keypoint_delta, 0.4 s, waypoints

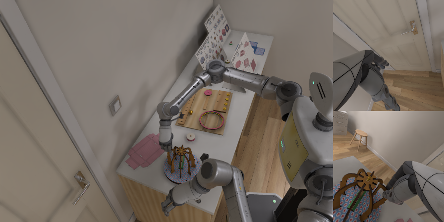R -62 1130 773, 8 99 -9, -18 -8 -98, 0, tips 17 43 133, 18 57 135, 7 48 68, -12 47 60. L -7 895 377, 0 100 0, 98 0 22, 104, tips 9 10 133, 25 -112 135, 6 -113 135, -11 -113 131. Base. Camera 1310, -5 73 69, 100 7 0

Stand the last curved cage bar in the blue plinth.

R504504499498500505496499496t502525489i505474487m500499500r500499500 L500500500 B500500500
